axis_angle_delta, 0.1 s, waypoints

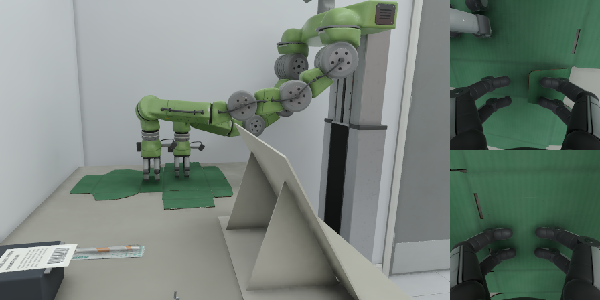R 564 -65 -3, 2 0 -100, 0 100 0, 32, tips 18 -25 127, 18 23 127, -18 22 128, -18 -22 128. L 670 46 31, -1 -17 -99, 0 99 -17, 43, tips 18 30 131, 18 -30 131, -18 -30 131, -18 30 131. Base. Camera 605 1213 364, -16 -97 -20, -99 16 1

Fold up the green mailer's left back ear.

right position: -0.6 0.0 -1.7; rotation: 0.01 1.00 -0.01 1.2; gripper: 3.7; thumb: 0.0 -0.1 0.3; index: 0.0 0.5 0.4; middle: 0.0 0.3 0.2; ring: 0.0 -0.4 0.2
left position: 0.0 -1.3 -2.5; rotation: -0.89 -0.46 -0.03 0.2; gripper: 4.3; thumb: 0.0 -0.1 0.0; index: 0.0 0.0 0.0; middle: 0.0 0.0 0.0; ring: 0.0 -0.1 0.0
base: -0.1 0.0 0.0
